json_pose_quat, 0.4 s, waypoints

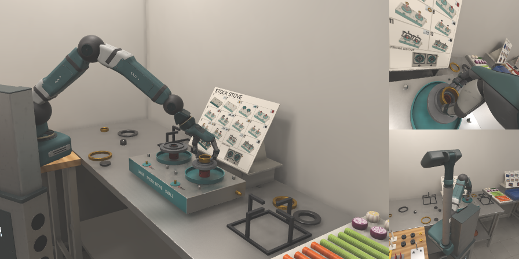R 298 -615 160, 14 2 -99, 14 -99 0, 43, tips 15 17 124, 24 75 125, 7 75 125. Base. Camera -994 -1213 695, 86 43 -29, 45 -89 1
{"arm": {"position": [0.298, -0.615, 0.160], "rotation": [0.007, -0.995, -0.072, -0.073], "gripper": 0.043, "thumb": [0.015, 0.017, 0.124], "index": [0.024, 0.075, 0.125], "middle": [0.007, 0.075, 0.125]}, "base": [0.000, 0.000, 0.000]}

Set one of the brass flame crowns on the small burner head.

{"arm": {"position": [0.298, -0.615, 0.153], "rotation": [0.005, -0.995, -0.069, -0.075], "gripper": 0.028, "thumb": [0.016, 0.028, 0.123], "index": [0.023, 0.070, 0.125], "middle": [0.006, 0.070, 0.124]}}
